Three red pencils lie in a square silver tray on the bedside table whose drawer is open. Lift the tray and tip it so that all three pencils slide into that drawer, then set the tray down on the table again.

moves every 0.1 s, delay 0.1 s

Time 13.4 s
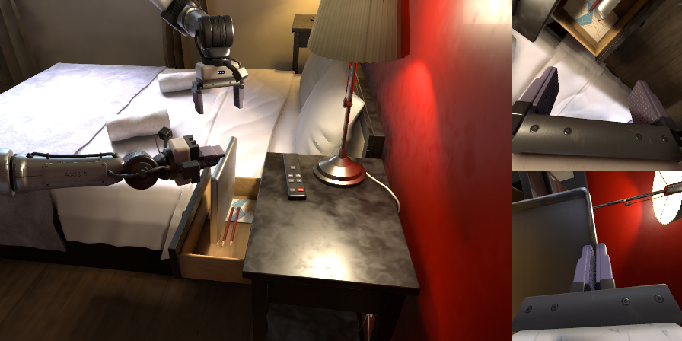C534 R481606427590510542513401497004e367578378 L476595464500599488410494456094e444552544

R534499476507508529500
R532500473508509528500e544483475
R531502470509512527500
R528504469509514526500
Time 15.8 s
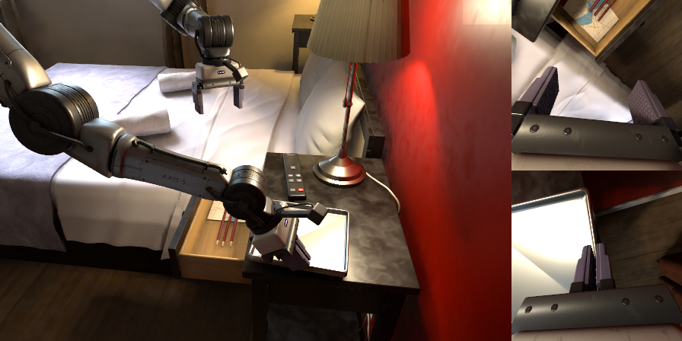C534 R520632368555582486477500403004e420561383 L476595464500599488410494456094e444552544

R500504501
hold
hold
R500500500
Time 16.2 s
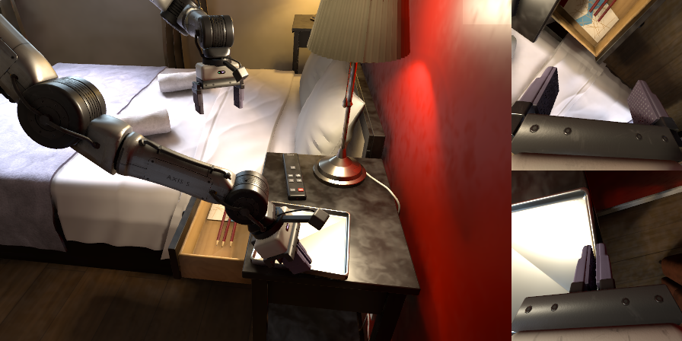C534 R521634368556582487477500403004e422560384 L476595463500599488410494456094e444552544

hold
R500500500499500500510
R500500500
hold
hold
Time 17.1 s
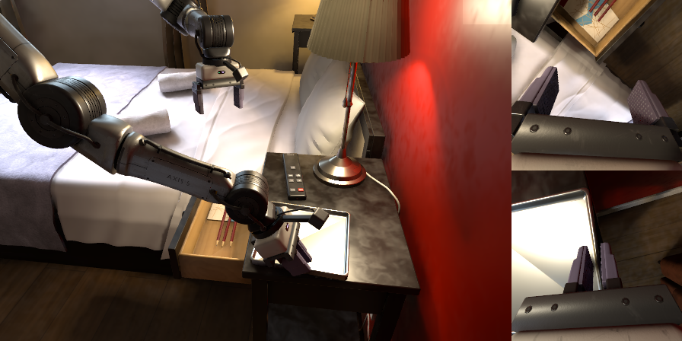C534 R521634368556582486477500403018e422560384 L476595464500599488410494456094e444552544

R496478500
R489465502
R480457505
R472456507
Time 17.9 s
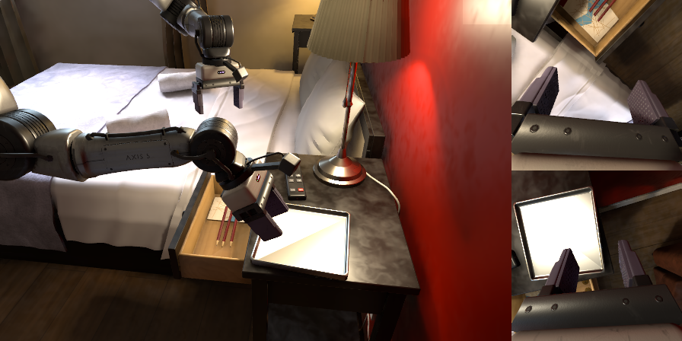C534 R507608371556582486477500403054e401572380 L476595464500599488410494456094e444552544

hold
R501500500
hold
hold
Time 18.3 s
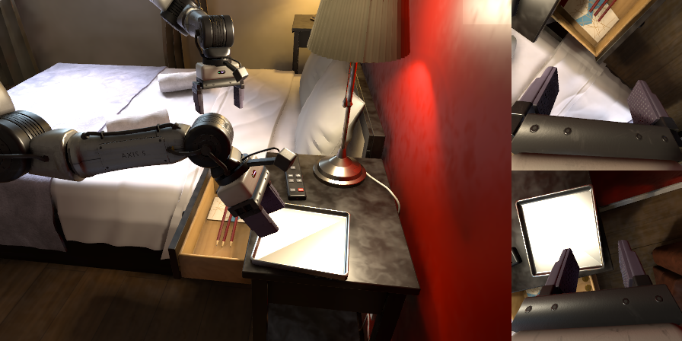C534 R506607372556582486477500403054e399572380 L476595464500599488410494456094e444552544

hold
hold
hold
hold
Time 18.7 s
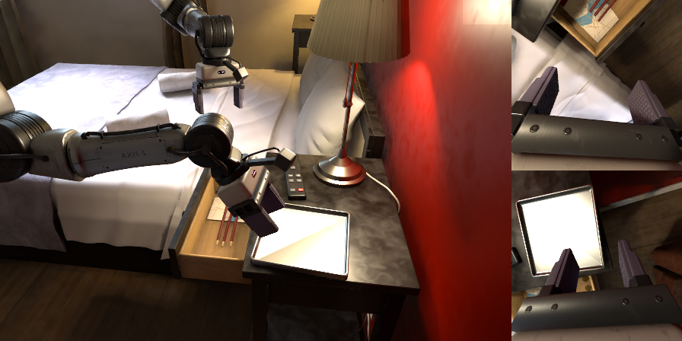C534 R506608372556582486477500403054e399572380 L476595464500599488410494456094e444552544

hold
hold
hold
hold
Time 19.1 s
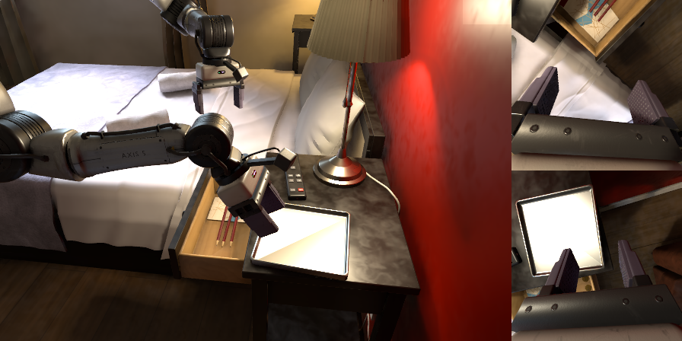C534 R506608372556582486477500403054e399572380 L476595464500599488410494456094e444552544

done
